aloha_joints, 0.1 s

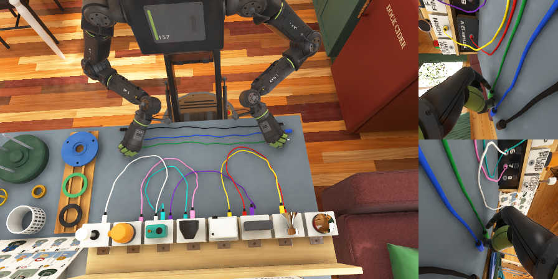R joints -5 29 -44 118 -44 -93 30, 338 -268 11, 7 -73 -68, 100 3 7, 12, tips 11 28 124, 15 66 125, 7 43 74, -10 40 66, -21 39 60. L joints -6 48 -42 121 -30 -88 41, 336 358 13, 5 73 -68, -100 1 -7, 11, tips 14 -28 124, 15 -66 125, 6 -43 74, -10 -40 66, -21 -39 60. Torso joints 454. Base. Camera 706 96 988, -37 -2 -93, 5 100 -4
[-0.098, 0.835, -0.739, 2.118, -0.532, -1.542, 0.713, 0.12, 0.014, -0.028, 0.124, 0.015, -0.066, 0.125, 0.006, -0.043, 0.074, -0.010, -0.040, 0.066, -0.021, -0.039, 0.060, -0.088, 0.511, -0.776, 2.067, -0.760, -1.622, 0.526, 0.12, 0.011, 0.028, 0.124, 0.015, 0.066, 0.125, 0.007, 0.043, 0.074, -0.010, 0.040, 0.066, -0.021, 0.039, 0.060, 0.454, 0.000, 0.000, 0.000]

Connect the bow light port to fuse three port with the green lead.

[-0.100, 0.835, -0.740, 2.112, -0.533, -1.537, 0.718, 0.12, 0.015, -0.027, 0.124, 0.015, -0.065, 0.125, 0.006, -0.044, 0.073, -0.010, -0.040, 0.066, -0.021, -0.039, 0.060, -0.091, 0.513, -0.775, 2.057, -0.757, -1.612, 0.537, 0.12, 0.018, 0.028, 0.125, 0.015, 0.066, 0.125, 0.007, 0.043, 0.074, -0.010, 0.040, 0.066, -0.021, 0.039, 0.060, 0.454, 0.000, 0.000, 0.000]
